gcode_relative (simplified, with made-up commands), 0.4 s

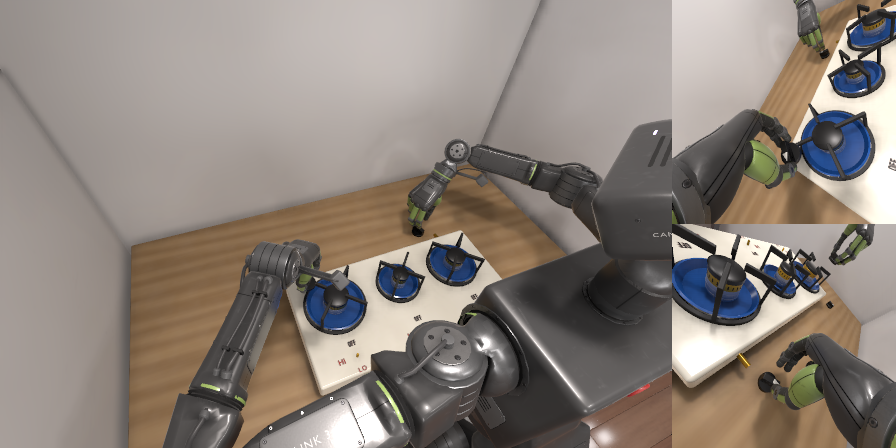R 491 -98 59, 0 0 -100, -33 94 0, 27, tips 15 26 124, 23 68 125, 6 68 125, -10 40 66, -21 39 59. L 343 312 173, 2 1 -100, -80 60 -1, 30, tips 14 -24 124, 24 -70 125, 6 -69 125, -10 -43 56, -22 -42 51. Base. Camera -42 421 799, 61 -27 -74, -37 -93 3

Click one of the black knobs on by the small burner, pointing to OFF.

T1 G91 G1 X0.0 Y0.0 Z0.0 A0.0 B0.0 C0.0 S26.7
T2 G91 G1 X-7.6 Y-16.7 Z0.8 A-0.1 B0.0 C-9.8 S15.4
